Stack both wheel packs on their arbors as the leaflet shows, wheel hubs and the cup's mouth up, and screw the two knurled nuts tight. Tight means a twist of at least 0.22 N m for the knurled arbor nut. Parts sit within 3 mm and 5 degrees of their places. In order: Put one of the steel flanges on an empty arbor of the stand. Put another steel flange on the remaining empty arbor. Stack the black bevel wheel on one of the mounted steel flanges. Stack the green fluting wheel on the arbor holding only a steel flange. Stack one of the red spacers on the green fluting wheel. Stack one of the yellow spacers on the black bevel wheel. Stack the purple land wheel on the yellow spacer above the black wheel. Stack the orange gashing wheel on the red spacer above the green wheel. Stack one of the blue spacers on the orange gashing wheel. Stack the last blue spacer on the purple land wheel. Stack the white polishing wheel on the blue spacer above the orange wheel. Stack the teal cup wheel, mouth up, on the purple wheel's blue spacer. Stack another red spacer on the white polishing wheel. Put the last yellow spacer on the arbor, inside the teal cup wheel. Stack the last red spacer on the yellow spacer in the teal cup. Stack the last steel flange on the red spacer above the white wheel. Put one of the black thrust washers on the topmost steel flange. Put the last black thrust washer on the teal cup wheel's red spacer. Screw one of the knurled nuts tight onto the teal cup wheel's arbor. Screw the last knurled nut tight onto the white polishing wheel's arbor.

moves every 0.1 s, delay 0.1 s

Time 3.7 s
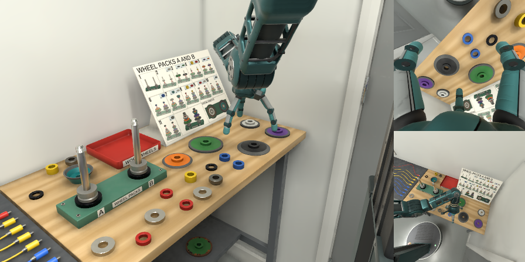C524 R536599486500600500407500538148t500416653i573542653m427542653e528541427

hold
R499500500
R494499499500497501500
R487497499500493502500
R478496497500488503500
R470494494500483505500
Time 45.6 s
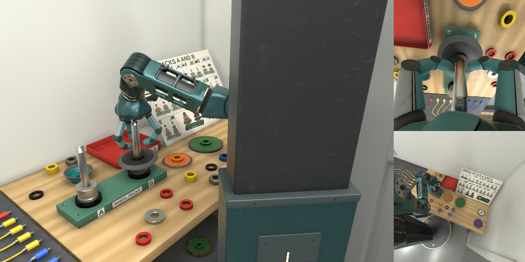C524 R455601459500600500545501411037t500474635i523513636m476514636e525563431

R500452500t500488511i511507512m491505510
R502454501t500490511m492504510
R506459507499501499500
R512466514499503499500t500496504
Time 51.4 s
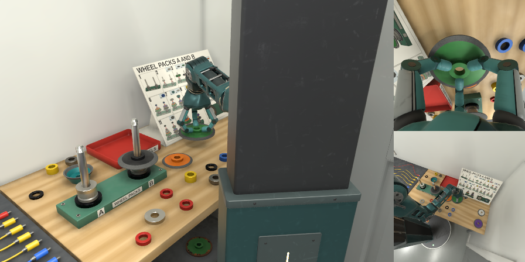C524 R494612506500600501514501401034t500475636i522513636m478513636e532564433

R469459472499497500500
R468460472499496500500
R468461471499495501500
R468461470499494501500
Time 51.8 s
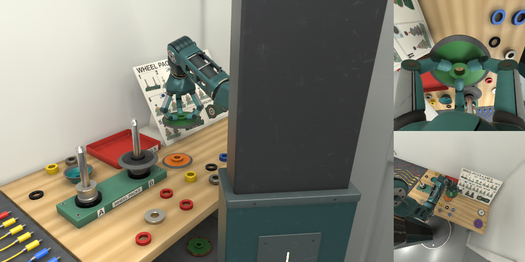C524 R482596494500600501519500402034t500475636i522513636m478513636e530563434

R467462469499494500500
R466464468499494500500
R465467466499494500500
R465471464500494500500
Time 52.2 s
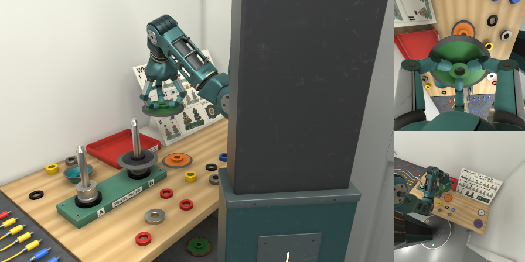C524 R469582480500600500527500404034t500475636i522513636m478513636e521562437

R464478461500494500500
R464485459499494500500
R464493456499494500500
R464499455499494500500
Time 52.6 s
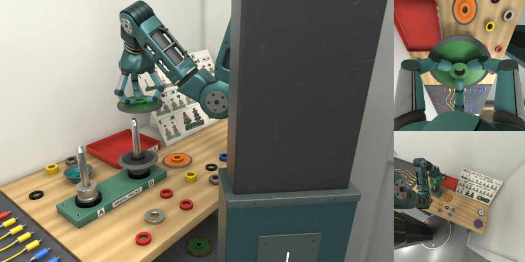C524 R455575463500600501535501406034t500475636i522513636m478513636e510560435

R465503455499495500500
R466505455499496500500
R466507455500496501500
R466508455500496501500
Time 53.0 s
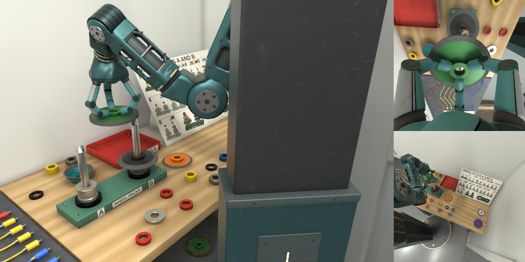C524 R441578445500600500541500409034t500475636i522513636m478513636e502557429

R468508457499497500500
R471508461499498500500i483492489m517492490
R477508470499498501500i483492489m517492490
R485507480i483492489m517492490
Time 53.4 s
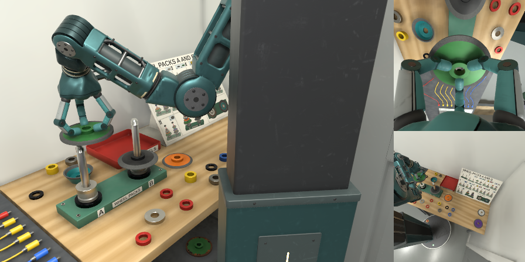C524 R429581428501600500544500410034t500475636i522513636m478513636e495554422

R493504491i483492489m517492490
Ri483492489m517492490
R501499500i483492489m517492490
Ri483492489m517492490
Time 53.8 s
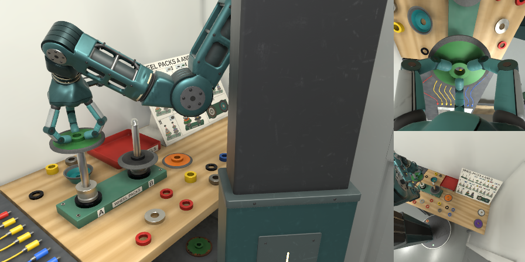C524 R428583426500600500545500410034t500475636i522513636m478513636e494553421

Ri483492489m517492489
R500499500i483492489m517492489
Ri483492489m517492489
Ri483492489m517492489
Ri483492489m517492489
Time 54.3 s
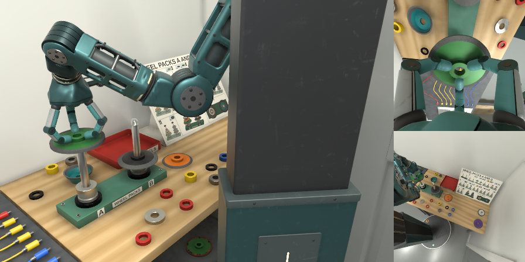C524 R428583426500600500545500410034t500475636i522513636m478513636e494553421

Ri483492489m517492489
R500500500i483492489m517492489
R500505500i483492489m517492489
R501511500t500511494i483492489m517492489
R501514500i483492489m517492489
R501514500i483492489m517492489
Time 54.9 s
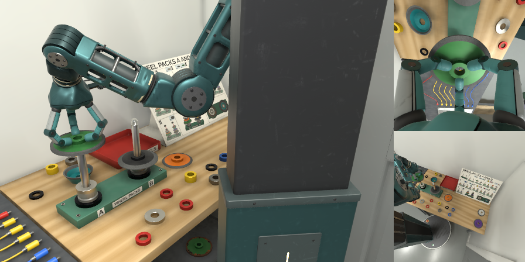C524 R428586426500600500545500410034t500475636i522513636m478513636e496554422

R501518500i482492488m517492489
R501523500i482492488m517492489
R500529500i482492488m517492489
R500533500i482492488m517492489
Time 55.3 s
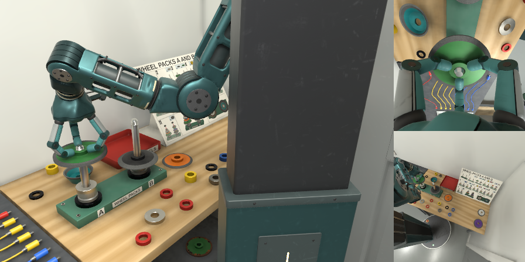C524 R428594426500600500545500410034t500475636i522513636m478513636e498555422

R500533500i482492488m517492489
R501528500i482492489m517492489
R500520500i482492489m517492489
R500513500i482492488m517492489
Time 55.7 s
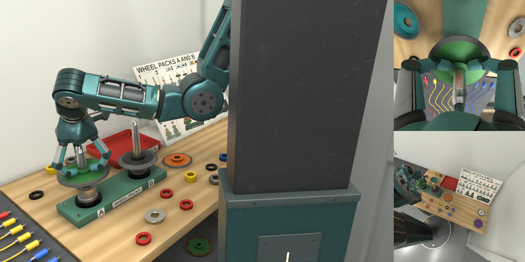C524 R428607426500600500545500410034t500475636i522513636m478513636e500556422

R500505500i482492488m517492489
Ri482492488m517492489
Ri482492488m517492489
Ri482492489m517492489
R501500500t500508495i486494492m514494492
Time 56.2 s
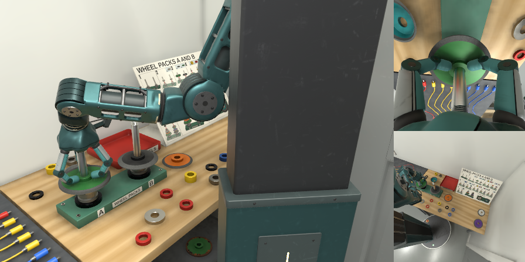C524 R428610426500600500545500410034t500475636i522513636m478513636e501556423

R500499500t500503499i495498498m505498498
R500497500t500499500i501500500m499500500
R500488500
R501478500t500497500i502501500m498501500
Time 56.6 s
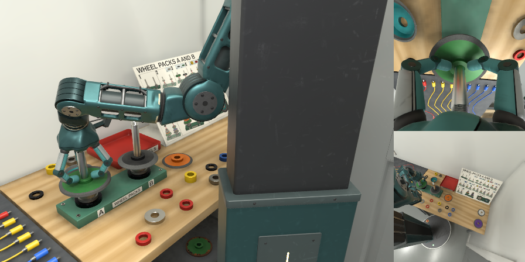C524 R428608426500600500545500410034t500475636i522513636m478513636e500556422

R501466500t500493501i507504502m493504502
R500457500t500490507i511506509m489506509
R500456500t500491508
R502461500501499499500
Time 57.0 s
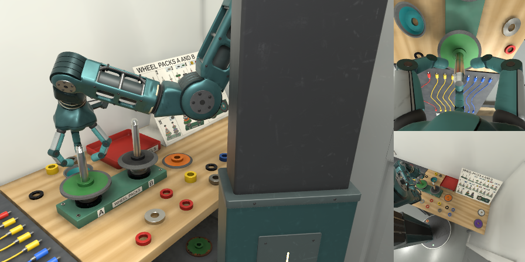C524 R428592426499600500545500410056t500465642i532518643m468518643e498555422

R511467500
R520471499500498499500t500498502
R531482500t500499500
R538492503500499500500
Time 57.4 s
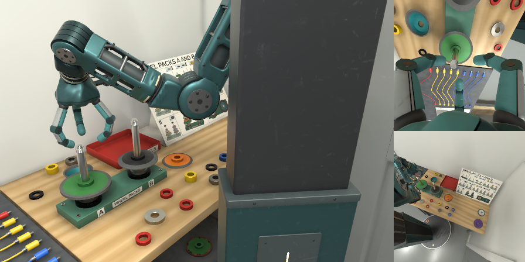C524 R435581426500600500546500411060t500462645i533519645m467519645e500556422

R547506505t500501499
R551517507500502499500t500499500
R552526508500507499500t500499501
R549531509500512499500
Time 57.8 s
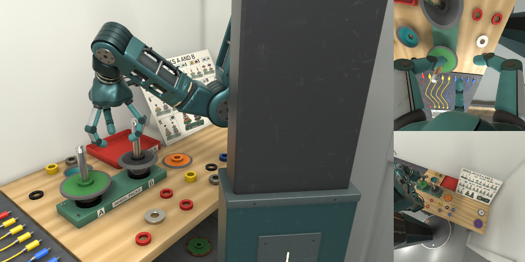C524 R455586429500600500543500410061t500462645i533519645m467519645e518562425

R546536510500514500500
R541539513500514500500
R534543516500514500500
R526547518500514499500
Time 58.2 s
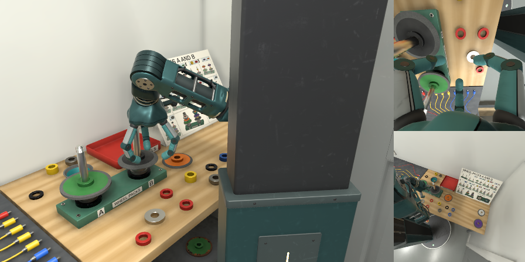C524 R472602434499600500524500403061t500461645i533519645m467519645e538564430

R517548516500512499500
R509545512500509500500
R504535507
R501524503
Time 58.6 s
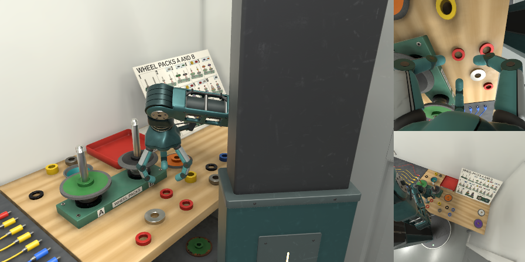C524 R477620440500600500512500401061t500461645i533519645m467519645e544563430

R500512501
hold
hold
hold
hold
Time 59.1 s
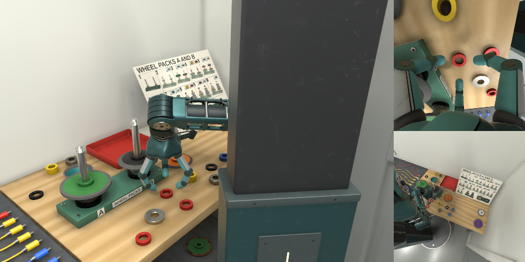C524 R476623440500600500512500401061t500461645i533519645m467519645e544563430

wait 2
R500507500t500504495i496498493m504498493
R499514500t500506492
R499518500i496498493m504498493
R499518500500501500500t500502497i496498497m504498497
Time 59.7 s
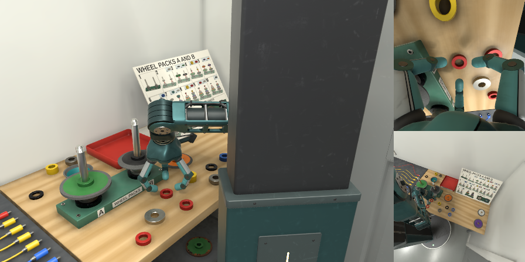C524 R476627440500600500512500401051t500467638i529517638m471517638e544563430

R500516500i496497498m505497498
R500512500t500501499i496498499
R501507500t500502499i495497500m505497500
R500504500t500503499m504497500
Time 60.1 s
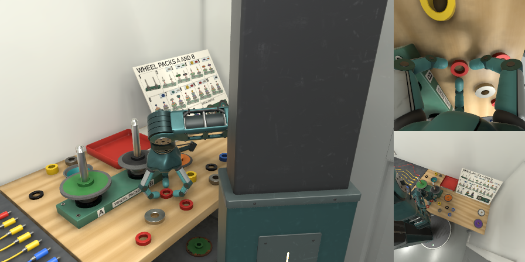C524 R476633440500600500511500401043t500468637i525514636m476514636e543563430

Rt500504500i496498500m504498500
R500501500i495497500m505497500
Rt500504500i495497500
Rt500505500i495497500m504497500
